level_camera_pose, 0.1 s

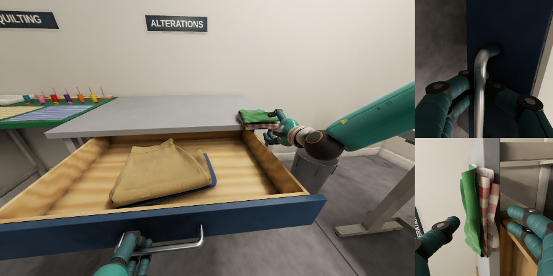R 246 217 502, -10 21 97, 2 98 -21, 60, tips 0 -39 145, 12 38 146, -12 38 147. L -130 314 138, -9 52 85, -4 -85 52, 0, tips 0 1 142, 12 -2 144, -12 -2 145. Base. Head -6 29. Camera 992, 0 48 88, 100 0 0
R561554375490521597502598479060t500500500i500500500m500500500 L468579284491552585496415552000t500500500i500500500m500500500 B500500500 E500500

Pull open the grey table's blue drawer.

R561555379491521597502598479062t500499500i500501500m500501500 L468579284492552585496415552000t500481487i500516492m500516491
